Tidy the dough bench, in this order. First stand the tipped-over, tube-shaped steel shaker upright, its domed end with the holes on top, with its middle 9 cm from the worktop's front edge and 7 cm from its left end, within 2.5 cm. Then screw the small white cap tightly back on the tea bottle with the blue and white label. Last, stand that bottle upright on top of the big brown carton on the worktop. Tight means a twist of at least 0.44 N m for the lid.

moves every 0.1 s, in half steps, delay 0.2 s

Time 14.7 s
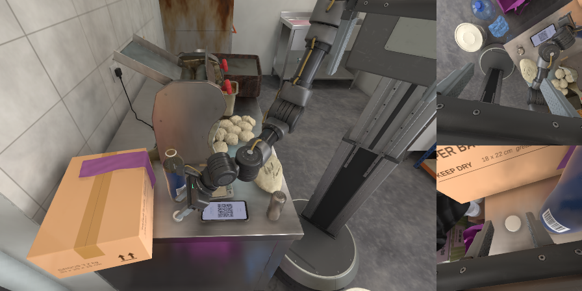C542 R468654336437577490484500599054e557597392 L557535317500600500427500568110e621442309

R490546500
R494528501
R498510500
R500502500
hold
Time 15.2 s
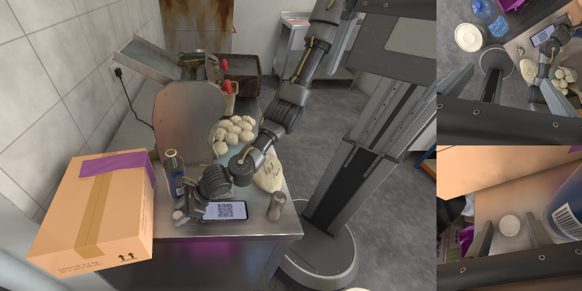C542 R466664336437577490484500599054e555595389 L556535317500600500427500568110e621442309

R500500500500500500460
R500500500500500500460
R500500500500500500460
hold
R502500502500500500462
hold
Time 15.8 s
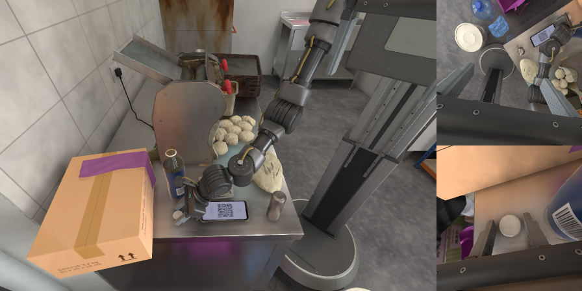C542 R466664336437577490484500599038e554595388 L556535317500600500427500568110e621442309

R502488500
R504468499
R508450500
R513438504
R513448502
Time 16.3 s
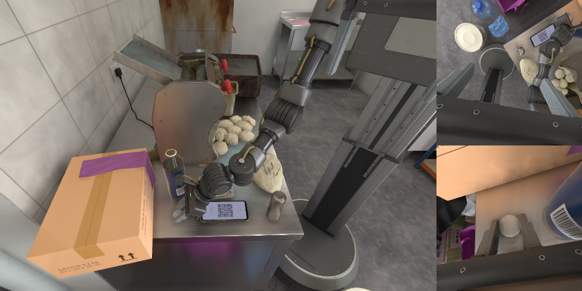C542 R466660336437577490484500599032e556596391 L556535317500600500427500568110e621442309

R506472501
hold
hold
hold
R496476501500498500500
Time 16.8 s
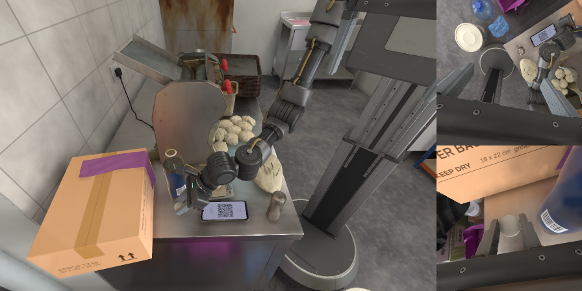C542 R468651337437577490484500599032e558597393 L557535317500600500427500568110e621442309

R494448501500496500500e487502517
R489420504500494500500
R485404507500492500500
R484388509500490500500
R484382511500488500500
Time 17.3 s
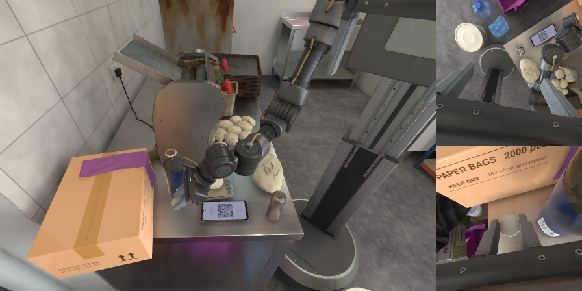C542 R467642337437577488482500598032e555598395 L557535317500600500427500568110e621442309

R485378515502488500500
R485382519502488500500
R488386533500486500500
R493402548500484498500
R501436567500484500500
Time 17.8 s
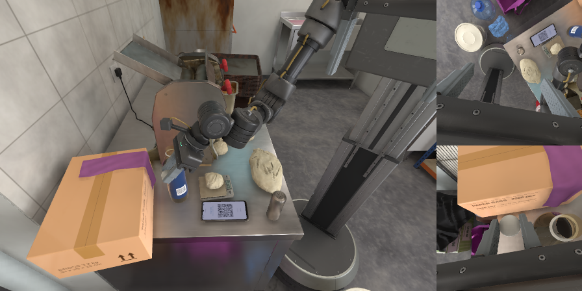C542 R463612340438577482472500596032e541593403 L556535317500600500427500568110e621442309

R505478576500486500500
R504502562500492500500
R501510536
R497510515
R497506505
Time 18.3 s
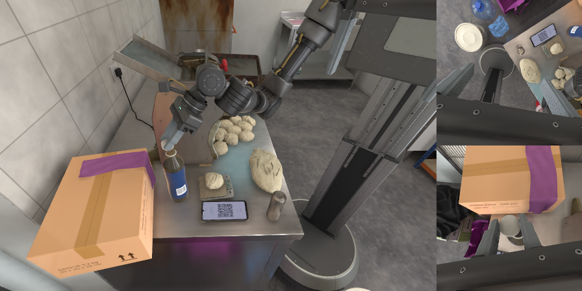C542 R464599357442577474460501592032e544596410 L557535317500600500427500568110e621442309

hold
hold
hold
hold
hold
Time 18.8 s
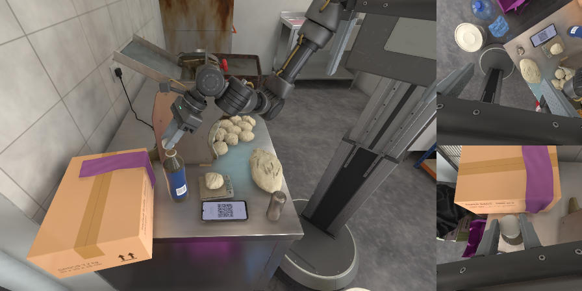C542 R463600358441577474460500592032e545596410 L556535317500600500427500568110e621442309

hold
hold
R502498500
hold
hold
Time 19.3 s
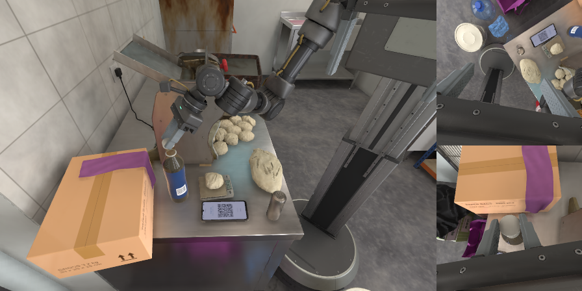C542 R463600358441577474460500592032e545596410 L556535317500600500427500568110e621442309

R500500500
R500502500
R502504500
R504504499
R504504499
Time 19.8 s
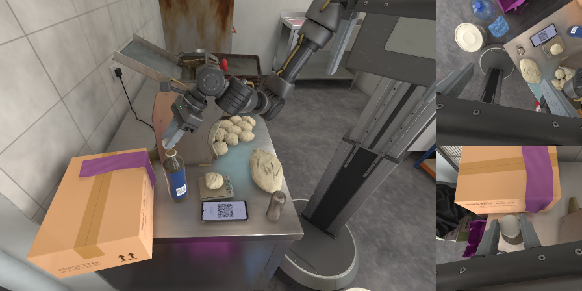C542 R463600358441577474460500592032e545596410 L556535317500600500427500568110e621442309

R504506499
R502508500
R502510500
R500512502
R500512502
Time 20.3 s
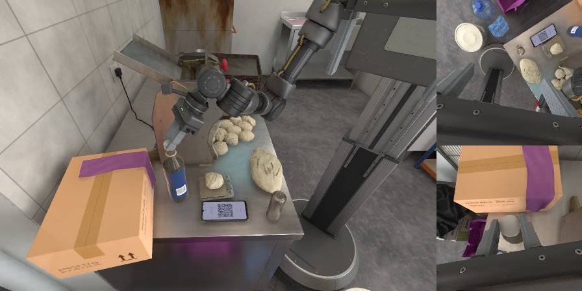C542 R464602358441577474460500592032e547597410 L556535317500600500427500568110e621442309

R500510500
R502512500
R500500500
hold
hold
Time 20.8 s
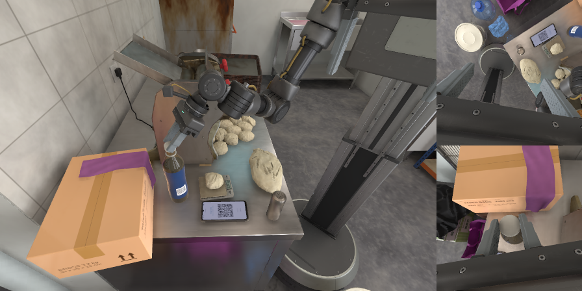C542 R464603358440576474460500592032e549598408 L557535317500600500427500568110e621442309

hold
hold
R502500500
hold
hold
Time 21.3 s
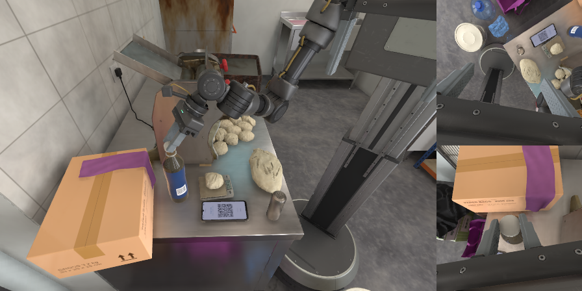C542 R464603358441577474460500592032e548598409 L556535317500600500427500568110e621442309

R500498498
hold
hold
hold
hold
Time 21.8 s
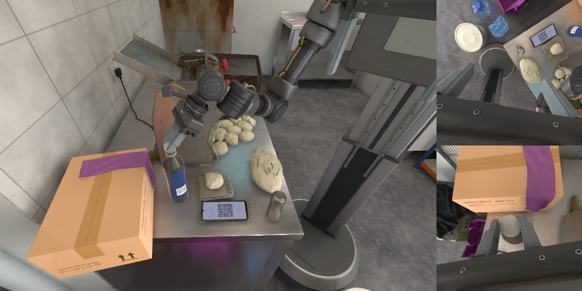C542 R464603358441577474460500592032e548597409 L556535317500600500427500568110e621442309

R500502500
R500506500
R500508500
R500508500
R500508500
R500508500
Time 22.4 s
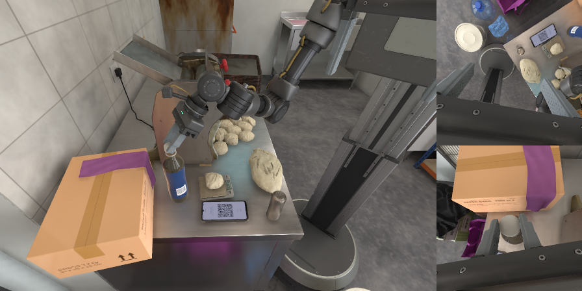C542 R464604357441577474460500592032e549598408 L556535317500600500427500568110e621442309

R500506500
R500506500
R500506500
R500500500
hold
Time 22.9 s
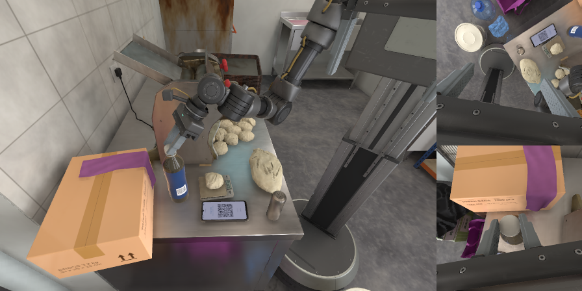C542 R464605358441577474460500592032e551598406 L557535317500600500427500568110e621442309

hold
hold
hold
hold
R500500500500500500540
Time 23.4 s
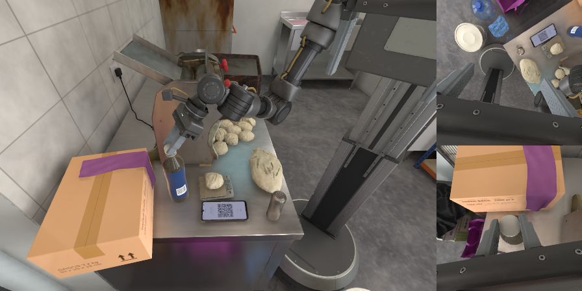C542 R464605358441577474460500592032e551598407 L556535317500600500427500568110e621442309

R500500500500500500540
R500500500500500500540
R500500500500500500533
hold
hold
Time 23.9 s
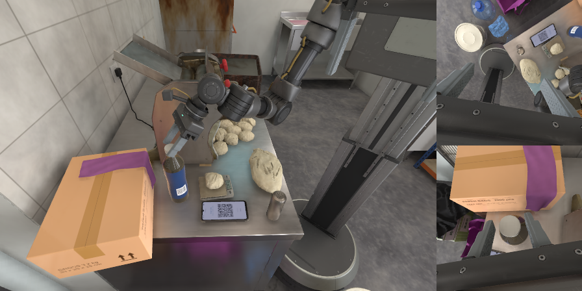C542 R464606358441577474460500592064e551598407 L556535317500600500427500568110e621442309

R502500500500500500511
R502510500498504509500
R502526502495510517500
R502544502493518528500
R498558502490524534500
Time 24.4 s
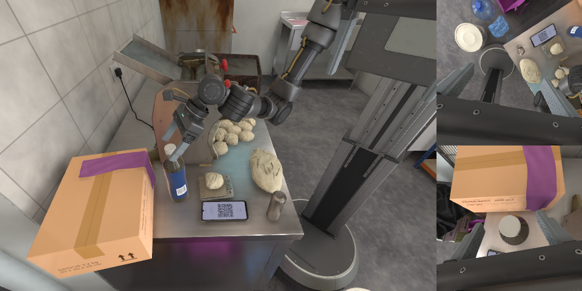C542 R464607358438574475462500592086e556600405 L556535317500600500427500568110e621442309

R494570501489526539500
R488574500491524538500
R484570499492520532500
R481560498495516525500
R485542497495512517500
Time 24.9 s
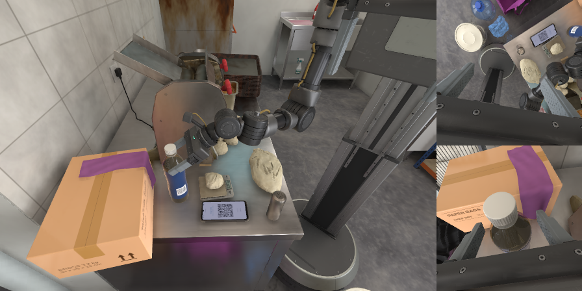C542 R462621358417553484480498598086e573604403 L557535317500600500427500568110e621442309

R491526498498506509460
R496510499499502504460
R498502500500500502460
R500500502500500500460
R500500502500500500490
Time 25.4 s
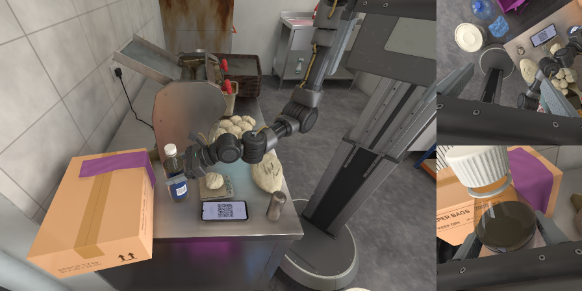C542 R459631357410541490488500599072e574603401 L556535317500600500427500568110e621442309

R500500500500500500490
R502500500502500500490
R502490500500500500490
R504476501500500500490
R508446500500500500490
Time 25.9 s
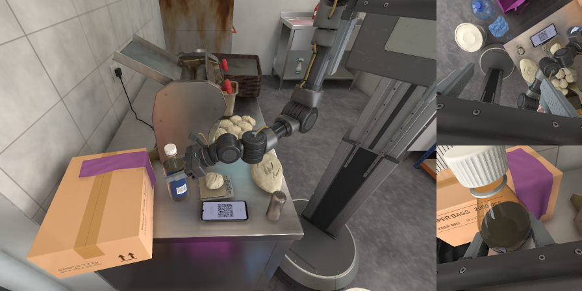C542 R459631357409541490488500599054e574603401 L556535317500600500427500568110e621442309

R512424500500500500490
R514420499
R512432500
R508458498
R502480500
